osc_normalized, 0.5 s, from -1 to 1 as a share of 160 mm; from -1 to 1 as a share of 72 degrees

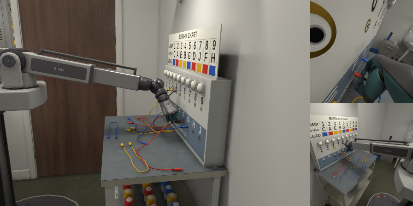R 813 -194 91, 36 0 -93, 1 -100 1, 0, tips 19 38 104, 19 57 103, 7 32 70, -8 29 64, -17 31 57. Base. Camera 398 -1246 469, 26 94 -23, 97 -26 2

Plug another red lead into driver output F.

[0.049, -0.002, 0.002, 0.000, 0.000, 0.000, 1.00, 0.003, 0.007, -0.008, 0.001, -0.006, -0.003, 0.000, 0.000, 0.000, 0.000, 0.000, 0.000, 0.000, 0.000, 0.000, 0.000, 0.000, 0.000]
